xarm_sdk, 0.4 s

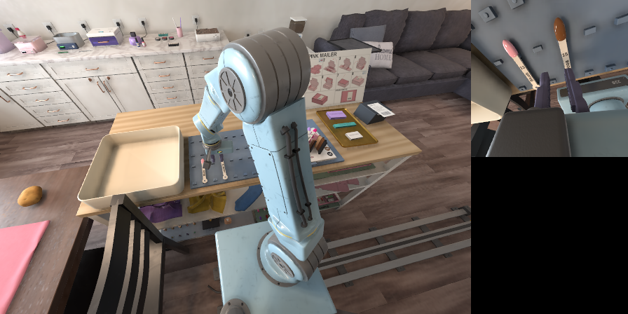R 434 171 76, -1 -1 -100, -10 -99 1, 22. Camera 14 170 608, 61 -13 -78, -20 -98 0
arm.set_servo_cartesian([433.7, 170.8, 75.6, 179.6, 0.4, -6.0])
arm.set_gripper_position(257)

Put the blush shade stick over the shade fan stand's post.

arm.set_servo_cartesian([427.5, 233.0, 52.1, 180.0, 0.4, 0.2])
